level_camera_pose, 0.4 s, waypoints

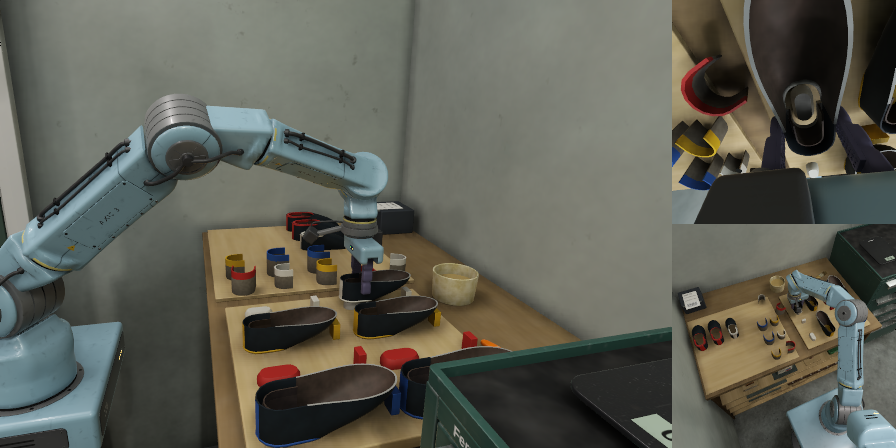R 51 347 831, 0 100 -1, 28 -1 -96, 46. Camera 416, 1 28 96, 100 -3 0
R513587458500600499528499404046

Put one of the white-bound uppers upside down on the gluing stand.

R512592457500600498530499405042
